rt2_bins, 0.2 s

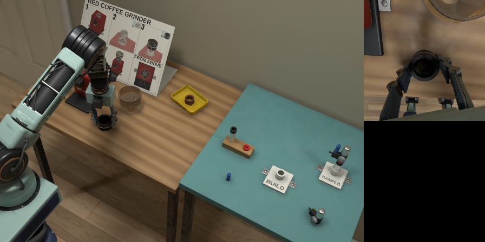R 523 63 807, 0 0 -100, 32 -95 0, 59. Base. Camera -372 -720 2177, 58 29 -76, 49 -87 4

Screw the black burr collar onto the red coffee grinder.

0 128 128 128 128 128 128 165 128 128 128
